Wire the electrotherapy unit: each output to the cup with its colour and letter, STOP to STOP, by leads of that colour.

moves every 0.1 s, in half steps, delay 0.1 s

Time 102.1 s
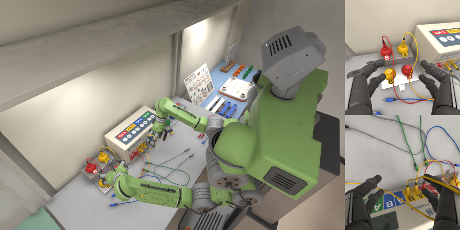C543 R483715420485597480441475423089t519447646i518553647m482553647r482448647e564675412 L429706365449558564577498564077t518547647i518454647m482454647r482547647e537683321

R520476500517498488500
R520474500515500488500
R518476500513500488500
R516478500513500490500
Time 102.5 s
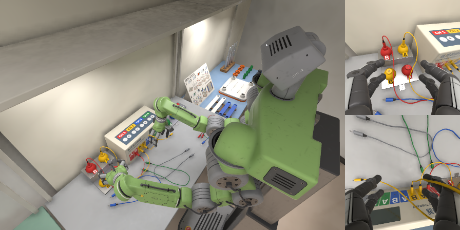C543 R487711420494599492440490421090t519447646i518553647m482553647r482448647e563671410 L429706365449558564577498564077t518547647i518454647m482454647r482547647e537683321

R516480500511500493500
R514482500509500493500
R510486499
R508490499504500498500e502484498 Le498502500
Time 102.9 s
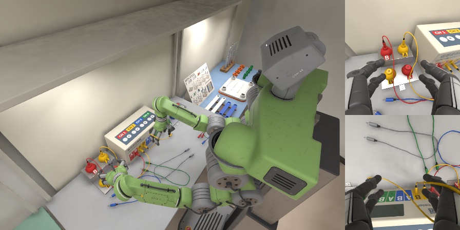C543 R490707421499600499439499420090t519447646i518553647m482553647r482448647e563668408 L429706365449558564577498564077t518547647i518454647m482454647r482547647e537683321

hold
hold
hold
hold
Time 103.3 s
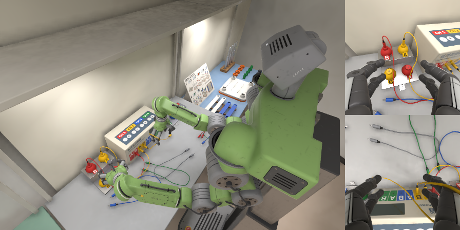C543 R490706421501600501439501420089t519447646i518553647m482553647r482448647e563666408 L429706365449558564577498564077t518547647i518454647m482454647r482547647e537683321

R509498505502498500500
R516498512504498498500
R525498523507500493500i500501500
R536498534513500490500
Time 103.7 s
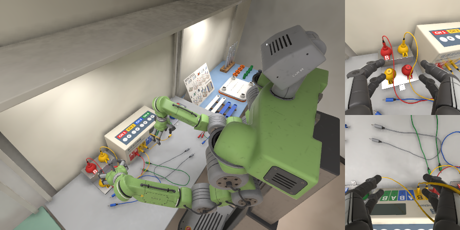C543 R492706422502600502440503420089t519447646i518553647m482553647r482448647e564666408 L429706365449558564577498564077t518547647i518454647m482454647r482547647e537683321

R545498543517500490500
R550500549517500488500
R555498554518500486500
R559498558520500484500i500499500
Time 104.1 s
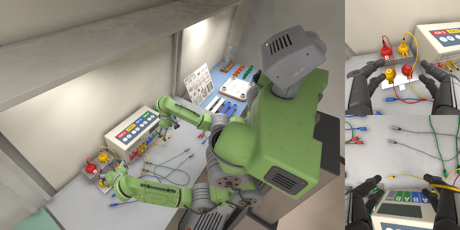C543 R500706431509599513441516421090t519447646i518554647m482553647r482448647e567666408 L429706365449558564577498564077t518547647i518454647m482454647r482547647e537683321

R561500559520500486500
R561500559520500486500
R559500558519500488500i500498500
R554498552515500490500
